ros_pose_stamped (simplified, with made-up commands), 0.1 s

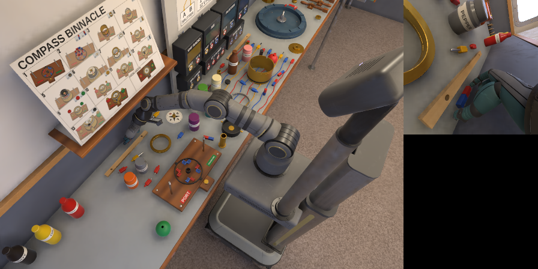R 657 209 16, 41 0 -91, 0 100 0, 42, tips 13 2 105, 13 77 106, 5 36 62. Base. Camera 41 577 1069, 28 -45 -85, -84 -55 1
pose: {position: {x: 0.6566, y: 0.2095, z: 0.0156}, orientation: {x: 0.000, y: 0.978, z: 0.001, w: 0.207}}
gripper: {position: 0.0424}
thumb: {thumb_x: 0.0128, thumb_y: 0.0016, thumb_z: 0.1049}
index: {index_x: 0.0129, index_y: 0.0767, index_z: 0.1056}
middle: {middle_x: 0.0050, middle_y: 0.0364, middle_z: 0.0625}
base: {forward: 0.0000, left: 0.0000, turn_left: 0.000}

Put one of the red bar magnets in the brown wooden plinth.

pose: {position: {x: 0.6568, y: 0.2101, z: 0.0139}, orientation: {x: 0.000, y: 0.978, z: 0.002, w: 0.208}}
gripper: {position: 0.0422}
thumb: {thumb_x: 0.0128, thumb_y: 0.0017, thumb_z: 0.1050}
index: {index_x: 0.0129, index_y: 0.0769, index_z: 0.1056}
middle: {middle_x: 0.0058, middle_y: 0.0364, middle_z: 0.0626}
base: {forward: 0.0002, left: 0.0000, turn_left: 0.000}
